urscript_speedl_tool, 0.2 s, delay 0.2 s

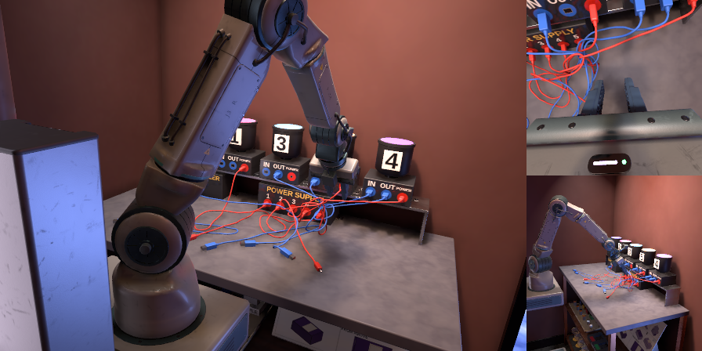R 216 334 932, 27 84 47, 87 0 -50, 30. Base. Camera 502, 2 30 95, 100 -6 0

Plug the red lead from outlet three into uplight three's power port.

speedl(in_tool([-0.045, -0.201, 0.033, -0.01, 0.00, 0.08]), a=5)
rq_move(186)
set_base([0.000, 0.000, 0.00])
